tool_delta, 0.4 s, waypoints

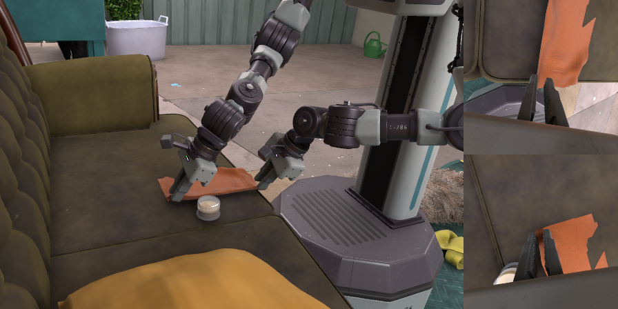R -102 496 768, -46 89 2, -34 -20 92, 12. L 101 498 852, -44 87 23, -29 -38 88, 14. Camera 926, 3 44 90, 100 -7 0

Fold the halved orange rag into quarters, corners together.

R504489487504500501517 L503492484504500501512
